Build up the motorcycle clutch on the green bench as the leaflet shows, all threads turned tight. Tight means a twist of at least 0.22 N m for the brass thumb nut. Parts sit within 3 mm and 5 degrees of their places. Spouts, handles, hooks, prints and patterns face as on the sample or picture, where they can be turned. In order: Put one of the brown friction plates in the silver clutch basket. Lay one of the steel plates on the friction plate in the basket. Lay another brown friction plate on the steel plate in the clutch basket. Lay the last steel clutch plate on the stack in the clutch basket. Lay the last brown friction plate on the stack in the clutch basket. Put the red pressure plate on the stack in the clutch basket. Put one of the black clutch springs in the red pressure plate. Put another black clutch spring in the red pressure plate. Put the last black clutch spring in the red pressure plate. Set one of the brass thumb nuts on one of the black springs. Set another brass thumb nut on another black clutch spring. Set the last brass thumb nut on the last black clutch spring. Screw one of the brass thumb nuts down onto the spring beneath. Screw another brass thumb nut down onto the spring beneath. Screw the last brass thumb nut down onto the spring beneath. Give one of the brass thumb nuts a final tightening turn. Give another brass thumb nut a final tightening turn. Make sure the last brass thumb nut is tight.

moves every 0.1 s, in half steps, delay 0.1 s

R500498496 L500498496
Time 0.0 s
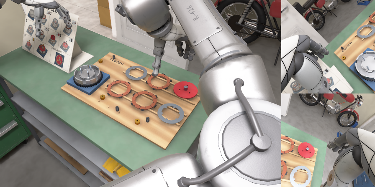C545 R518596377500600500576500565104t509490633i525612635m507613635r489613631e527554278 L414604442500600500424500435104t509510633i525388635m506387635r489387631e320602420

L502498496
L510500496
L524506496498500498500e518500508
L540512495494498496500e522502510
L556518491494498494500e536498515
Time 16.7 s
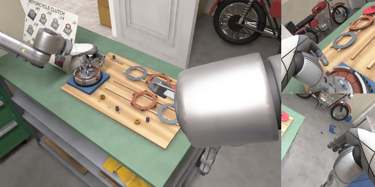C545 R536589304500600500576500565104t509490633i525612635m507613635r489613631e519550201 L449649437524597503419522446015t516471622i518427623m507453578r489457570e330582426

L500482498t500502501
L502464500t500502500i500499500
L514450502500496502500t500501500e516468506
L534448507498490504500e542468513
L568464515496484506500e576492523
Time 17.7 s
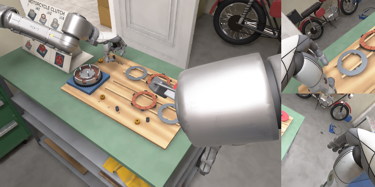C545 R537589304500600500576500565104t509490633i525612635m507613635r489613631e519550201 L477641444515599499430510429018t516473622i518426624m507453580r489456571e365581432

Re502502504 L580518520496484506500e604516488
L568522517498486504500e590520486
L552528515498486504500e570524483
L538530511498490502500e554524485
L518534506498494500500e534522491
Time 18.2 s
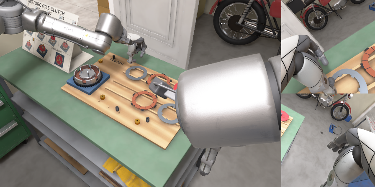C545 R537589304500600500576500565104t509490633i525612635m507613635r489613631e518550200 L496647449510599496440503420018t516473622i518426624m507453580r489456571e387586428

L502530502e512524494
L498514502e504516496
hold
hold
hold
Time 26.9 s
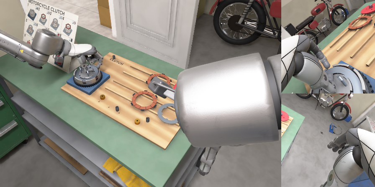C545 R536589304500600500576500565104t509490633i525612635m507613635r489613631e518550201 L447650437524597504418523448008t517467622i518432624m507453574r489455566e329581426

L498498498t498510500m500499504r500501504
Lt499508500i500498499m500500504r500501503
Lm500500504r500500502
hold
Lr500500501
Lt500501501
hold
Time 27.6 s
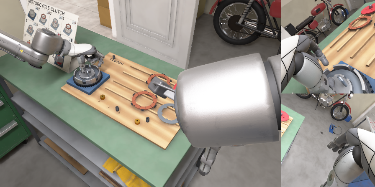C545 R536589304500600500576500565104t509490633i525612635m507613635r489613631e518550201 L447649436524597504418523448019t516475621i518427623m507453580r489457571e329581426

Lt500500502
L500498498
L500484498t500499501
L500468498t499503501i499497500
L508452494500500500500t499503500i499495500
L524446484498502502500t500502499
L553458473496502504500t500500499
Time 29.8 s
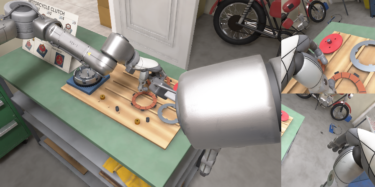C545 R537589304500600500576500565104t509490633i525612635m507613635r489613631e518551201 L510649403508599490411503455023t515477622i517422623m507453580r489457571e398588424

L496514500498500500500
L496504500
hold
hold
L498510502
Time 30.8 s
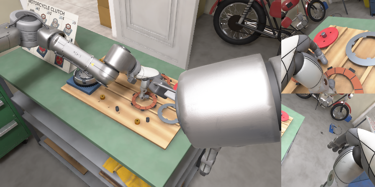C545 R537589304500600500576500565104t509490633i525612635m507613635r489613631e518551201 L509659403509599490411503454023t515477622i517422623m507453580r489457571e398595423

L492506498
L488500496
L490498498
hold
hold
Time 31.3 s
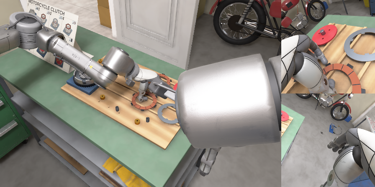C545 R537589304500600500576500565104t509490633i525612635m507613635r489613631e518551201 L508660403509599490411503454023t515477622i517422623m507453580r489457571e396596424

Lt500496500i500503500
Lt501495500i501505500
Lt501495500
Lt501495500i501505500
Lt501495500i501505500
Lt501495500i500505500
Lt501495500i500505500
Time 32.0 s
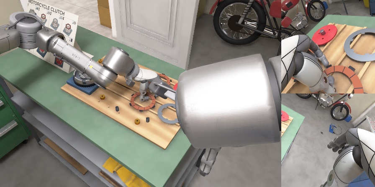C545 R537589304500600500576500565104t509490633i525612635m507613635r489613631e518551201 L508660403509599490411503454012t516469622i518429624m507453580r489457571e396596424

Lt501495500i500505500
Lt501495500i501505500
Lt500499500i500501500
Lt500496498i500504498m500500499r500500499
Lt501491497i501508496m500500496r500500497
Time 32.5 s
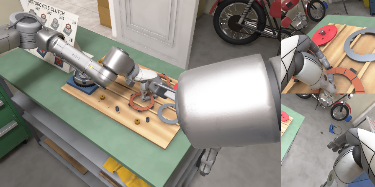C545 R537589304500600500576500565104t509490633i525612635m507613635r489613631e518551201 L508660403509599490411503454006t517465623i518433624m507453580r489457571e396596424

Lt501488496i502511495
Lt501488496m500500497r500500497
Lt501489496i501508497m500500497r500500497
Lt501493498i501504499m500500497r500500497
Lt500495499i500502500m500500497r500500497
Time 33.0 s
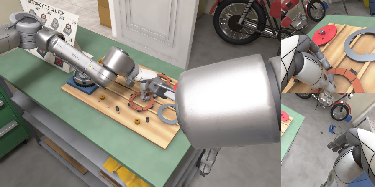C545 R537589304500600500576500565104t509490633i525612635m507613635r489613631e518551201 L508660403509599490411503454004t517464622i519436623m507453575r489456567e396596424

Lr500499498
hold
L498494502t501494498m500500501r500499501
L498484500
L496464502e502470504
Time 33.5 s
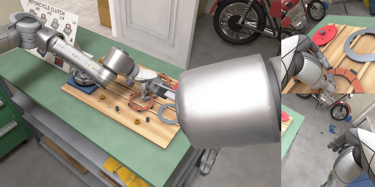C545 R537589304500600500576500565104t509490633i525612635m507613635r489613631e518551201 L508659403509599490411503454004t517464622i518435624m507453573r489455565e396595424

L492448502t501494498i501505498m500500501
L478438510
L454438523500498498500m500500499r500500499
L427446539502496496500m500500498r500500498
L405460552502496496500
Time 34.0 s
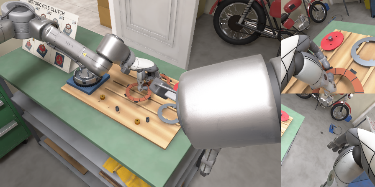C545 R537589304500600500576500565104t509490633i525612635m507613635r489613631e518550201 L501645406510599491412505453004t517463622i519435624m507453573r489455565e386585429

L395468558500496496500e394466522
L393474560500496498500
L395476558502498498500r500500501
L399478556502498498500m500500501
L407482550500498498500
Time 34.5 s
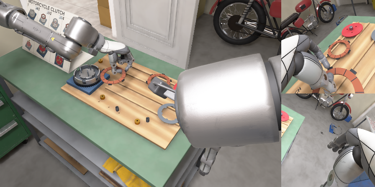C545 R537589304500600500576500566104t509490633i525612635m507613635r489613631e518551201 L474637422514599494413509451004t517463622i519435624m507453572r489455564e355577431

L415482546500498498500m500500502r500500501e416466486
L425486541502496498500e428466485
L435488537e440474485
L443496531500498498500
L454504525
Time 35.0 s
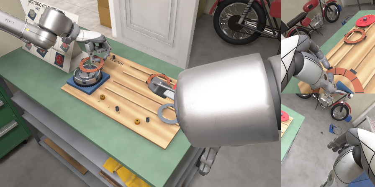C545 R537589304500600500576500565104t509490633i525612635m507613635r489613631e518550201 L454634434517598495415512449004t517463622i519435624m507453574r489455565e335569427

L468512515m500500498r500500499
L484518508r500499498
L494518502m500499497
Lr500499498
hold
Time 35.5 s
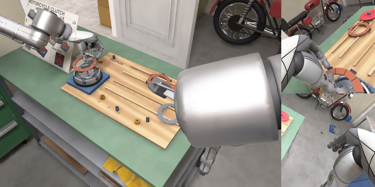C545 R537589304500600500576500565104t509490633i525612635m507613635r489613631e518550201 L449638437518598495415512448004t517463622i519435624m507452571r489454563e331570426

hold
hold
L498508500500496496500
L498518500500494492500
L496526498500494492500
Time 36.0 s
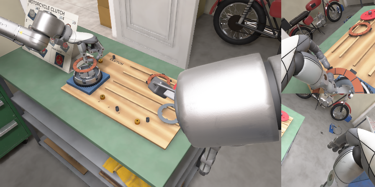C545 R537589304500600500576500565104t509490633i525612635m507613635r489613631e518550201 L449640437520598495417515446004t517463622i519435624m507452571r489454562e330573426

L498528498500496494500
L498526498500498496500
L498520498
L498510500
hold
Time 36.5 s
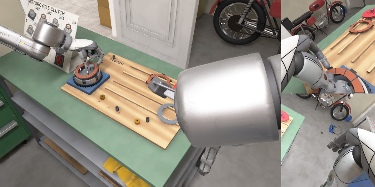C545 R536589304500600500576500565104t509490633i525612635m507613635r489613631e518550201 L449646437523597496418517445004t517463622i519435624m507452571r489454562e330578426

hold
L498500498
L498502500
L498504500
L498508500500498498500
L498508498500500498500
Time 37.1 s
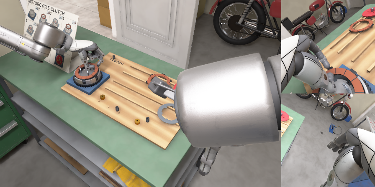C545 R536589304500600500576500565104t509490633i525612635m507613635r489613631e518550201 L449647437524597496419518444004t517463622i519435624m507452571r489454562e330579426

L498508498500502500500
L498506498
L500506498
L500506500
L498506500
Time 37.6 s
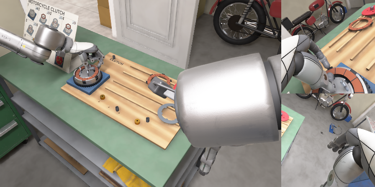C545 R536589304500600500576500565104t509490633i525612635m507613635r489613631e518550201 L449649437524597496418518445004t517463622i519435624m507452571r489454562e330580426

hold
hold
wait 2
Lt501496499i501503499
Lt500499500i500501500
Lt500501500i500499500
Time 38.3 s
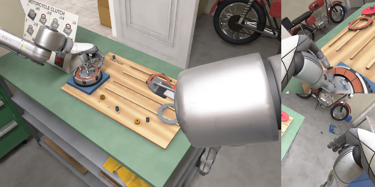C545 R536589304500600500576500565104t509490633i525612635m507613635r489613631e518550201 L449650437524597496418518445004t517463622i519434624m507452571r489454562e330581426

hold
Lt500501500i500499500
Lt500502500i500498500
Lt499504500i499496500
Lt499509500i499493500m500501503r500501503
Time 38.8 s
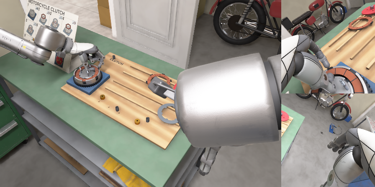C545 R536589304500600500576500565104t509490633i525612635m507613635r489613631e518550201 L449650437524597496418518445007t517465622i518432624m507452571r489454562e330581426

Lt498510500m500501506r500501505
Lt499509500m500500506r500501506
Lt499507500m500500506r500501505
Lr500501504
L498498498
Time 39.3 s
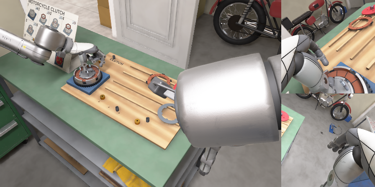C545 R536589304500600500576500565104t509490633i525612635m507613635r489613631e518550201 L449650437524597496418518445018t516474621i518426624m507453579r489456570e330581426

L498486498m500500501
L500468498t499505501i499497500
L508450494500496500500t499502501i499496500
L520444486500492502500t500500501e526470506
L547456471500490504500t500498500
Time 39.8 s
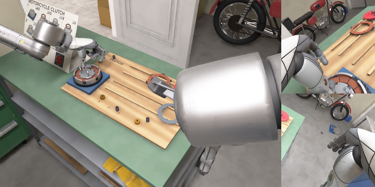C545 R536589304500600500576500565104t509490633i525612635m507613635r489613631e518550201 L450641436523597496420517442024t515478623i517423624m507453580r489456571e331576427

L573472455500488504500
L591492446500484504500
L601502442498482506500
L603508438498482506500e640538511
L601508438500482504500e644532499
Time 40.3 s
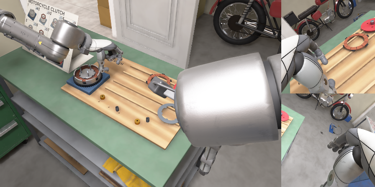C545 R537589304500600500576500565104t509490633i525612635m507613635r489613631e518550201 L474639422519598497428512431023t515477622i517422624m507453580r489456571e361583432

L601508438500482504500e644532487
L601508438498482504500e640524477
L601508440498482504500
L597508442498482504500
L593506444498484504500
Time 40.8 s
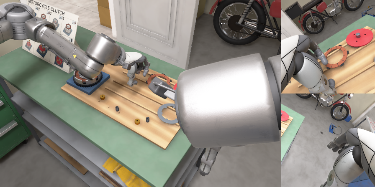C545 R537589304500600500576500565104t509490633i525612635m507613635r489613631e518550201 L502642406514599498441507420023t515477622i517422624m507453580r489456571e397590424

L587506448498486504500e607510446
L577506453498486502500e597506444
L569508459500486502500e583508444
L561512465500488500500e573510445
L553514469498490500500
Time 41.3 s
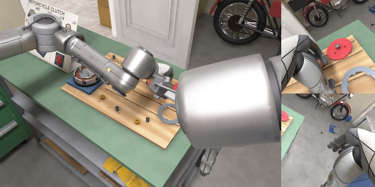C545 R537589304500600500576500565104t509490633i525612635m507613635r489613631e518550201 L523645393511599498452504413023t515477622i517422624m507453580r489456571e422592409

L536520477498492500500
L524526484500494500500
L510528494
L502522498
L498512500
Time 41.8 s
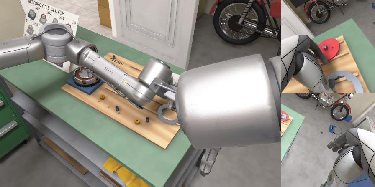C545 R537589304500600500576500565104t509490633i525612635m507613635r489613631e518550201 L529651390510599498456503410023t515477622i517422624m507453580r489456571e429596402

L496504500
hold
hold
L498510502
L496522502
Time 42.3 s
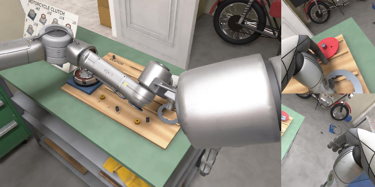C545 R537589304500600500576500565104t509490633i525612635m507613635r489613631e518550201 L529653390510599498455503411023t515477622i517422624m507453580r489456571e429597402

L496528500
L496526500498502500500e500512496
L496522500e502508496
L496514500
L494508496
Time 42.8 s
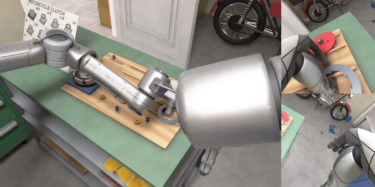C545 R537589304500600500576500565104t509490633i525612635m507613635r489613631e518550201 L529660390510599497455502411023t515477622i517422624m507453580r489456571e429600402

L492500492
L494498494
hold
hold
Lt500498500i500502500
Lt501495500i501506500
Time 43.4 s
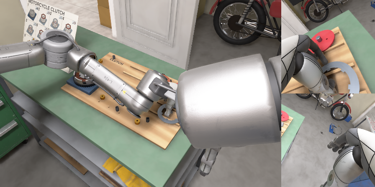C545 R537589304500600500576500565104t509490633i525612635m507613635r489613631e518550201 L528660389510599497455502411023t515476622i517422624m507453580r489456571e428601402

Lt501495500
Lt501495500i501506500
Lt501495500i501506500
Lt501495500i501506500
Lt501495500i501506500
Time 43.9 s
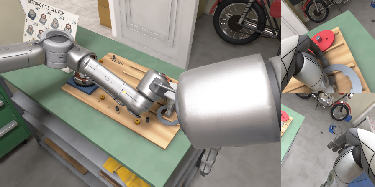C545 R537589304500600500576500565104t509490633i525612635m507613635r489613631e518550201 L528660389510599497455502411010t517468622i518432624m507453580r489456571e428600402

Lt501495500i500506500
Lt501495500i500506500
Lt500499500i500502499
Lt500495498i501505497m500500499r500500499
Lt500495498m500500497r500500497
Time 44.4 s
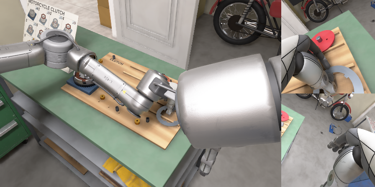C545 R537589304500600500576500565104t509490633i525612635m507613635r489613631e518550201 L528660389510599497455502411005t517465623i519436624m507453579r489456571e428600402

Lt500494498i501506498
Lt500495499m500500497r500500497
Lt500495499m500500497
Lt500495499i501504498r500499498
hold
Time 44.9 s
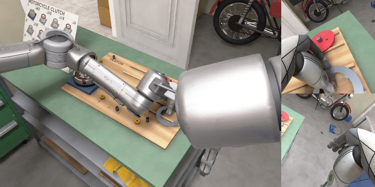C545 R537589304500600500576500565104t509490633i525612635m507613635r489613631e518550201 L528660389510599497455502411003t517464622i519437624m507453575r489456567e428600402

L498498500
L498488500
L496476500
L494458500500498498500
L490444504500496498500t500495498
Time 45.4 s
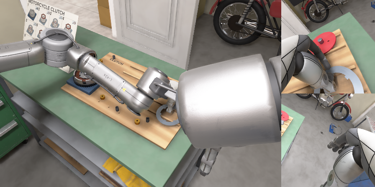C545 R537589304500600500576500565104t509490633i525612635m507613635r489613631e518550201 L528655389511599497455502411002t517463622i519438623m507453574r489455566e428598403

L470440517502494500500e486470522
L445444531502490500500e467468537
L421456544502488500500e447478549
L403470554502486500500e431488555
L395482560502484500500e421492554
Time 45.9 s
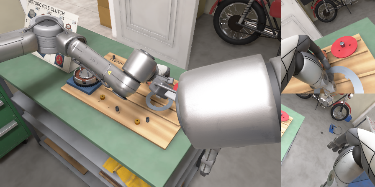C545 R537589304500600500576500566104t509490633i525612635m507613635r489613631e518550201 L512643398512599500464505407002t517463622i519438623m507453574r489455566e416592414

L395484562502484500500e417492550
L395486560502484502500e411492546
L393484560502484502500e411490540
L393486562502484502500e407490536
L393486562502486500500e403484532
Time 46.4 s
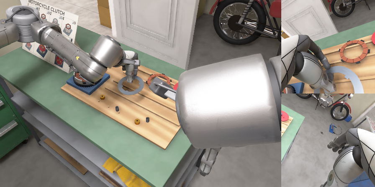C545 R537589304500600500576500565104t509490633i525612635m507613635r489613631e518550200 L485639415513599504478507403002t517463622i519438623m507453574r489455566e392589426

L393486562502484500500
L395486560502484502500
L401486556502486502500
L407486552502486502500e414478508
L417488546502488502500e426472505
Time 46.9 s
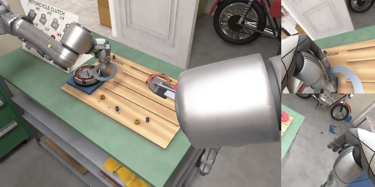C545 R537589304500600500576500565104t509490633i525612635m507613635r489613631e518550201 L458635431512599508491509401002t517463622i519438623m507453574r489455566e366584431

Re504504506 L425492543502490500500
L433494537502490500500
L441494533502490500500
L452506525500492502500
L464510521500494502500
